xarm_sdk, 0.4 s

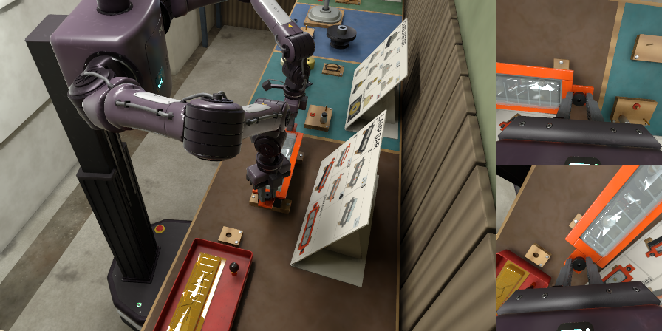R 421 -147 108, 0 0 -100, 84 54 0, 25. L 488 170 106, 0 0 -100, 19 98 0, 25. Base. Camera 416 -850 950, -5 69 -72, 100 7 0
right.set_servo_cartesian([421.4, -147.0, 108.1, -179.9, 0.0, 122.8])
right.set_gripper_position(192)
left.set_servo_cartesian([488.0, 170.0, 106.2, -179.8, -0.2, 168.9])
left.set_gripper_position(192)
base.move(0.0, 0.0, 0.0)

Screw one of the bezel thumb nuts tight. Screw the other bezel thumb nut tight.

right.set_servo_cartesian([421.4, -147.1, 107.5, -179.8, 0.0, 73.7])
right.set_gripper_position(146)
left.set_servo_cartesian([488.1, 169.8, 106.7, -179.7, -0.2, 119.8])
left.set_gripper_position(146)
